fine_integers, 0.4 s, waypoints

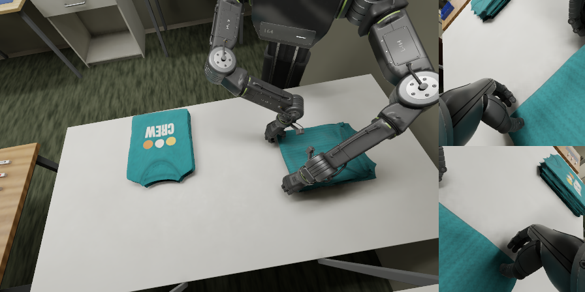R 369 97 31, -20 32 -93, 49 -79 -37, 31, tips 13 17 105, 18 61 105, 3 61 106, -11 62 103, -24 63 92. L 536 212 31, -20 32 -93, -49 79 37, 31, tips 13 -18 105, 18 -61 105, 3 -61 105, -10 -62 102, -23 -63 92. Base. Camera 829 86 815, -38 -24 -89, -40 92 -8
36949,9749,3095,-26604,-7662,1491,3127,1275,1725,10470,1778,6099,10544,346,6126,10557,-1074,6175,10251,-2352,6312,9187,53626,21182,3131,8207,-28709,-5577,3070,1260,-1754,10462,1758,-6085,10491,342,-6082,10492,-1049,-6159,10244,-2347,-6278,9161,0,0,0

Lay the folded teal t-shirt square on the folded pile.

36968,9727,2181,-26604,-7693,1442,3241,1265,1749,10469,1781,6092,10546,344,6119,10561,-1078,6254,10252,-2339,6382,9187,53505,21472,1906,8169,-28726,-5565,3098,1279,-1687,10390,1759,-6091,10489,340,-6076,10495,-1054,-6237,10246,-2341,-6264,9161,0,2,-5
